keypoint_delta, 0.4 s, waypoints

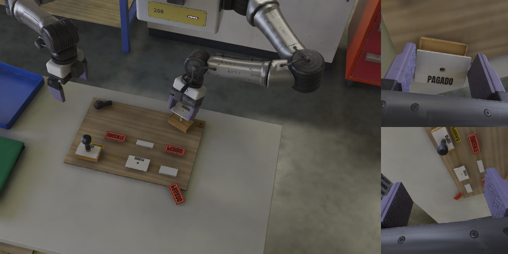R -281 1075 961, 2 100 -7, 48 5 87, 94. L 37 1288 1058, -25 91 -33, -81 -1 59, 69. Camera 1372, 4 79 61, 100 -5 0

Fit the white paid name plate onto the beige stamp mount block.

R500500500 L496504495509500494493500506
